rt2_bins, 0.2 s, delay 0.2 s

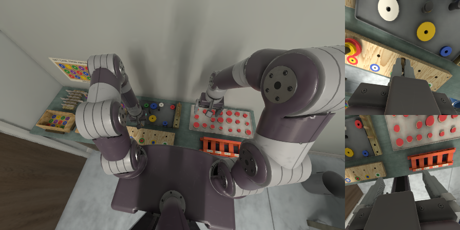R 345 -106 319, 0 0 -100, 0 -100 0, 94. L 327 269 104, 0 -1 -100, 24 -97 1, 9. Base. Camera 6 11 875, 47 7 -88, 16 -99 0

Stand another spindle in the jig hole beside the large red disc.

0 128 128 128 128 128 128 0 120 146 125 126 127 134 255 128 128 128
